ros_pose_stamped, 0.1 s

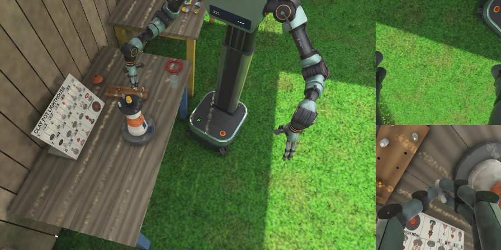R 499 -405 194, 23 8 -97, 41 90 17, 2, tips 0 -9 145, 12 9 146, -12 10 147. L 466 511 339, 1 -1 -100, -83 -56 0, 126, tips 0 79 143, 12 -78 144, -12 -78 144. Base. Camera 1168 414 1444, -42 -26 -87, -54 84 0
right_pose: {position: {x: 0.4987, y: -0.4048, z: 0.1936}, orientation: {x: 0.217, y: 0.968, z: 0.063, w: 0.107}}
right_gripper: {position: 0.0020}
right_thumb: {thumb_x: 0.0000, thumb_y: -0.0095, thumb_z: 0.1454}
right_index: {index_x: 0.0115, index_y: 0.0091, index_z: 0.1463}
right_middle: {middle_x: -0.0115, middle_y: 0.0102, middle_z: 0.1465}
left_pose: {position: {x: 0.4663, y: 0.5108, z: 0.3387}, orientation: {x: 0.883, y: -0.469, z: 0.006, w: 0.004}}
left_gripper: {position: 0.1261}
left_thumb: {thumb_x: 0.0000, thumb_y: 0.0792, thumb_z: 0.1429}
left_index: {index_x: 0.0115, index_y: -0.0780, index_z: 0.1442}
left_middle: {middle_x: -0.0115, middle_y: -0.0779, middle_z: 0.1441}
base: {forward: 0.0000, left: 0.0000, turn_left: 0.000}

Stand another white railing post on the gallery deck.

right_pose: {position: {x: 0.5039, y: -0.3879, z: 0.2407}, orientation: {x: 0.191, y: 0.974, z: 0.063, w: 0.101}}
right_gripper: {position: 0.0000}
right_thumb: {thumb_x: 0.0000, thumb_y: -0.0047, thumb_z: 0.1435}
right_index: {index_x: 0.0115, index_y: 0.0061, index_z: 0.1451}
right_middle: {middle_x: -0.0115, middle_y: 0.0063, middle_z: 0.1452}
left_thumb: {thumb_x: 0.0000, thumb_y: 0.0797, thumb_z: 0.1429}
left_index: {index_x: 0.0115, index_y: -0.0776, index_z: 0.1448}
left_middle: {middle_x: -0.0115, middle_y: -0.0775, middle_z: 0.1447}
base: {forward: -0.0001, left: 0.0000, turn_left: 0.000}
